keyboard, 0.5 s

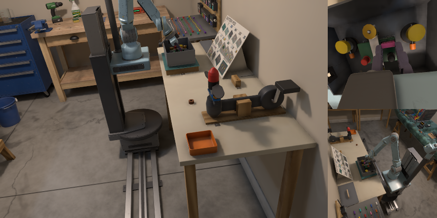R 37 588 1714, 51 86 4, 8 0 -100, 25. Base. Camera 1539, -6 52 85, 99 11 0

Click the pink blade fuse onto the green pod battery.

> f8 x25
